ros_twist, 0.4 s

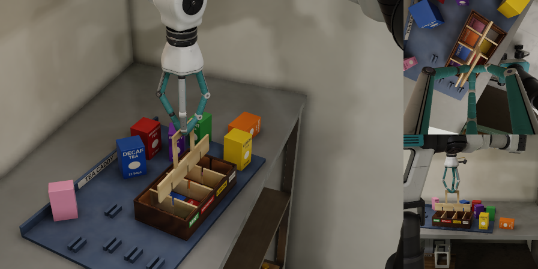R 397 -352 211, 1 0 -100, -81 58 -1, 1, tips 0 -7 198, 5 5 197, -3 5 198. Base. Camera 445 658 869, -7 -83 -55, -100 9 0

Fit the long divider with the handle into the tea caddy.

twist: {linear: {x: -0.007, y: 0.000, z: -0.009}, angular: {x: 0.00, y: 0.00, z: 0.00}}
gripper: {position: 0.016}
thumb: {thumb_x: 0.000, thumb_y: 0.000, thumb_z: 0.000}
index: {index_x: 0.000, index_y: 0.000, index_z: 0.000}
middle: {middle_x: 0.000, middle_y: 0.000, middle_z: 0.000}
cmd_vel: {linear: {x: 0.000, y: 0.000}, angular: {z: 0.000}}
